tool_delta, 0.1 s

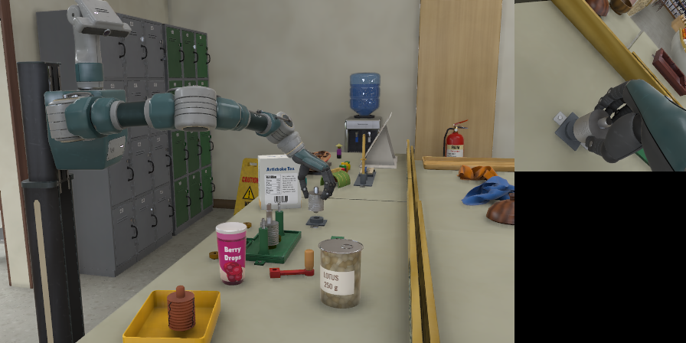R 163 325 1387, 0 100 -1, 100 0 -8, 37, tips 15 22 124, 21 74 126, 3 74 126, -12 67 122, -28 69 109. Camera 414, 0 18 98, 100 2 0

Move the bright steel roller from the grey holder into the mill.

R468482462500500500485t504541483i499472491m501482494r500498500l500497500
